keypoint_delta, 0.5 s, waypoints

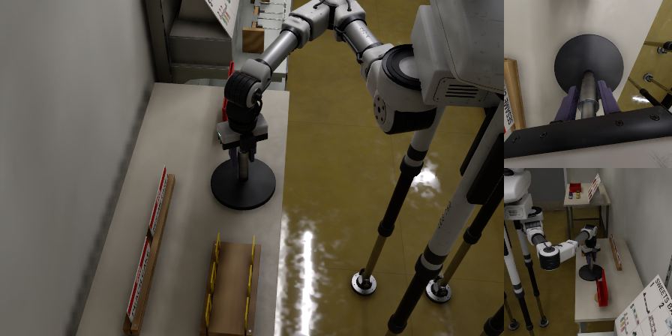R -16 985 850, -1 100 -1, 94 1 34, 35. Base. Camera 1845, 1 77 64, 100 -1 0

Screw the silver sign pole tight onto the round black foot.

R502500500545500464455501535
